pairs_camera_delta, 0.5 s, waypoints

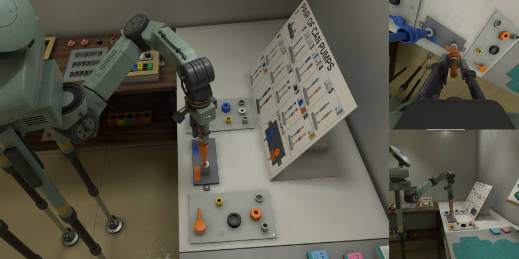R 24 15 1063, 7 64 77, 54 62 -57, 26. Base. Camera 1053, -7 -64 -77

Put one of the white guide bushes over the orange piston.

position x=+0 y=+2 z=+3 grip=+16
